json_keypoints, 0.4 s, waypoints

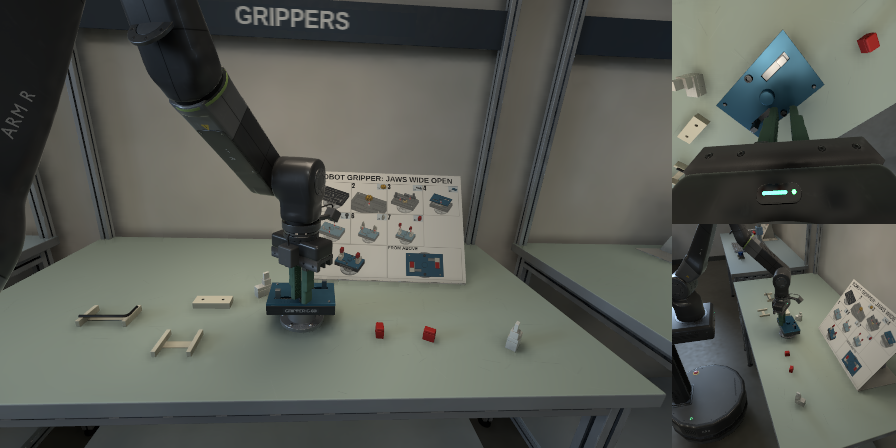R 512 -215 79, 0 0 -100, -56 -83 0, 16. Base. Camera -1 -278 396, 95 0 -32, 1 -100 4
{"arm": {"points": [512.3, -215.2, 198.8, 522.4, -200.3, 78.8, 502.3, -230.1, 78.8]}, "base": [0.0, 0.0, 0.000]}

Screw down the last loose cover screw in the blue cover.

{"arm": {"points": [512.4, -215.6, 199.0, 517.9, -207.2, 79.0, 506.7, -223.8, 79.0]}, "base": [-0.2, 0.2, 0.000]}
